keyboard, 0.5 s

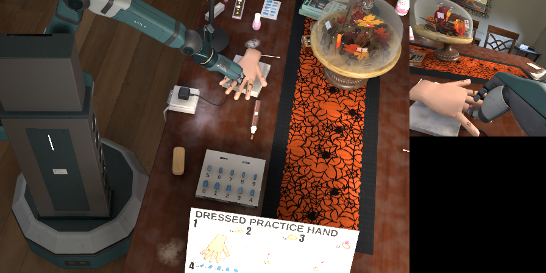R 135 1519 1325, 23 90 36, 84 0 -55, 8, tips 15 31 124, 15 63 125, 7 44 74. Base. Camera 1615, 2 81 58, 100 -2 0

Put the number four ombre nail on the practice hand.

> a3 r22 s5 k3 q3 j1 x1
